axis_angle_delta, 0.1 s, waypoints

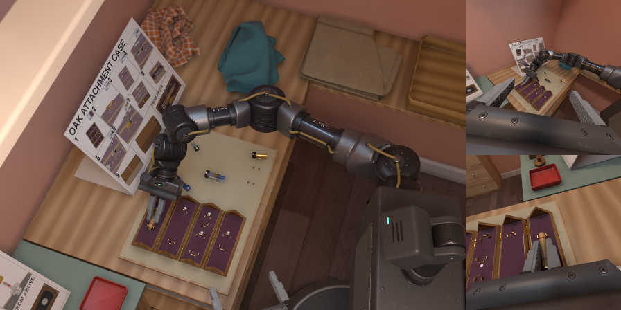R 664 -169 39, 13 70 -70, 98 -18 0, 13. L 387 90 409, 42 -83 -37, -90 -42 -8, 110. Camera 381 379 1461, 6 -48 -88, -99 -15 2

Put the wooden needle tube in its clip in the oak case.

right position: 0.0 0.1 -0.2; rotation: 0.38 0.91 0.18 0.2; gripper: 3.2
left position: 0.0 0.0 0.0; rotation: -0.02 -0.01 1.00 0.7
